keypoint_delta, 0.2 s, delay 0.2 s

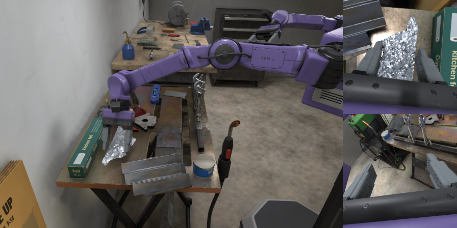R 402 282 1120, -61 39 -69, -65 25 72, 94. L -168 510 644, -7 87 -50, -99 0 15, 62. Camera 567, 1 51 86, 100 -3 0

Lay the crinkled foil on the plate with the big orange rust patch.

R501500500 L575476549503500499494501500
